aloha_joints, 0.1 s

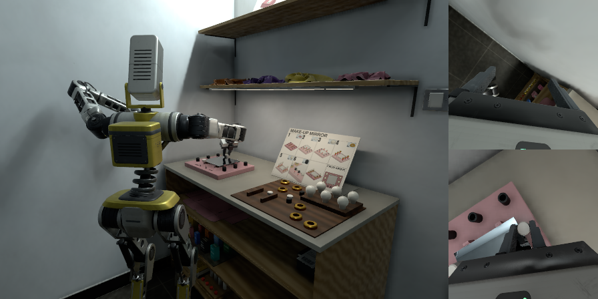R joints 74 32 -76 48 -95 54 -15, 682 -256 68, 47 24 -85, 46 -89 0, 26. L joints 139 44 -144 122 -84 74 -48, 392 287 169, 12 32 -94, 94 -34 0, 110. Torso joints 386. Base. Camera -1018 -482 493, 96 14 -22, 14 -99 -1
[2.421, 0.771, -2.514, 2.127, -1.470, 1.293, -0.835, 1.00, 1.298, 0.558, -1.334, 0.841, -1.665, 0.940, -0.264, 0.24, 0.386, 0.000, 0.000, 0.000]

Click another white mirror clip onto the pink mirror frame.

[2.414, 0.764, -2.511, 2.117, -1.466, 1.293, -0.840, 1.00, 1.276, 0.533, -1.333, 0.791, -1.656, 0.927, -0.297, 0.00, 0.385, 0.000, 0.000, 0.000]
